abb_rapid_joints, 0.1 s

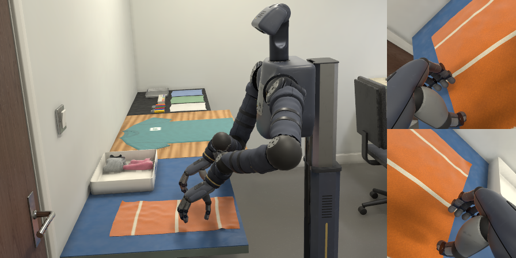R joints 22 7 -68 113 -13 -100 65, 386 50 43, 3 0 -100, 100 0 3, 53, tips 15 13 124, 21 81 125, 4 81 125, -13 82 121, -28 84 109. L joints 36 74 -79 133 9 -60 82, 386 266 43, 3 0 -100, -100 0 -3, 54, tips 15 -13 125, 21 -81 126, 4 -81 125, -12 -82 122, -27 -84 109. Torso joints 732. Base. Camera 372 1731 748, 0 -97 -26, -100 1 -6
T_ROB_R: MoveAbsJ [22.0,7.1,-68.0,113.2,-13.1,-100.0,65.0], vmax, fine, tool0;
T_ROB_R: g_MoveTo 53.4;
T_ROB_R: Set_thumb [15.1,12.8,124.4];
T_ROB_R: Set_index [20.8,81.3,125.0];
T_ROB_R: Set_middle [3.8,81.1,125.5];
T_ROB_R: Set_ring [-12.8,81.8,121.2];
T_ROB_R: Set_little [-27.8,83.7,108.9];
T_ROB_L: MoveAbsJ [36.0,73.9,-78.7,133.3,9.3,-59.8,82.0], vmax, fine, tool0;
T_ROB_L: g_MoveTo 53.5;
T_ROB_L: Set_thumb [15.0,-12.6,124.6];
T_ROB_L: Set_index [21.1,-80.8,125.5];
T_ROB_L: Set_middle [3.7,-81.4,125.0];
T_ROB_L: Set_ring [-12.3,-81.7,121.5];
T_ROB_L: Set_little [-27.3,-83.9,109.5];
Set_torso [732.1];
Set_base [0.0,0.0,0.0];

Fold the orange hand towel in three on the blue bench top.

T_ROB_R: MoveAbsJ [20.6,7.6,-68.4,111.2,-14.0,-97.5,66.2], vmax, fine, tool0;
T_ROB_R: g_MoveTo 53.7;
T_ROB_R: Set_thumb [15.2,13.4,124.4];
T_ROB_R: Set_index [20.7,80.6,125.0];
T_ROB_R: Set_middle [3.8,81.3,125.5];
T_ROB_R: Set_ring [-12.8,81.2,121.2];
T_ROB_R: Set_little [-27.7,83.8,108.9];
T_ROB_L: MoveAbsJ [34.2,72.3,-79.2,131.0,7.4,-59.0,83.1], vmax, fine, tool0;
T_ROB_L: g_MoveTo 53.9;
T_ROB_L: Set_thumb [15.0,-13.0,124.7];
T_ROB_L: Set_index [21.1,-80.2,125.6];
T_ROB_L: Set_middle [3.7,-81.6,125.0];
T_ROB_L: Set_ring [-12.2,-81.0,121.6];
T_ROB_L: Set_little [-27.2,-83.0,109.5];
